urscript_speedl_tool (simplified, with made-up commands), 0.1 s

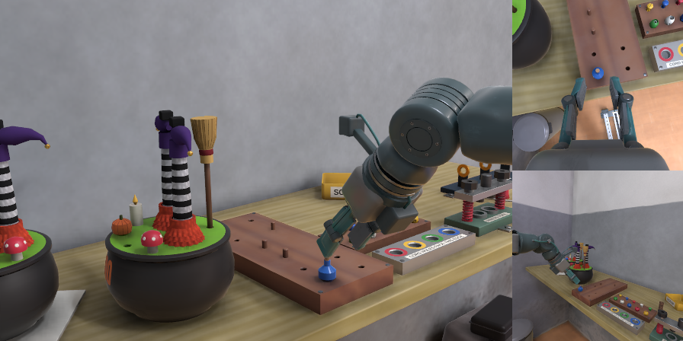R 105 273 705, -30 76 57, 88 0 47, 37. Camera 1152, -1 24 97, 100 3 0

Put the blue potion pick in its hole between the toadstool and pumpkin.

speedl(in_tool([-0.004, 0.001, 0.003, 0.00, 0.00, 0.00]), a=5)
rq_move(157)
